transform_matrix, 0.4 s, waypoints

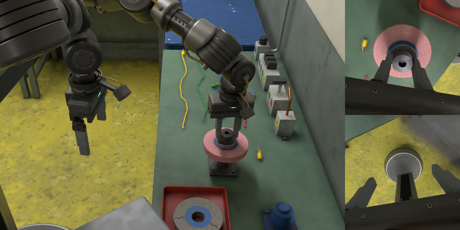R 381 -71 253, 0 0 -100, 0 -100 0, 110. L 684 118 133, 0 0 -100, -97 -26 0, 37. Camera 657 -711 842, -12 77 -62, 99 16 1
right matrix: 1.000 0.000 0.000 0.381 0.000 -1.000 0.000 -0.071 0.000 0.000 -1.000 0.253; gripper: 0.110
left matrix: 0.261 -0.965 0.001 0.684 -0.965 -0.261 0.001 0.118 -0.001 -0.001 -1.000 0.133; gripper: 0.037

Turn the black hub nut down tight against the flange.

left matrix: -0.590 -0.807 0.001 0.685 -0.807 0.590 0.000 0.118 -0.001 -0.001 -1.000 0.133; gripper: 0.033
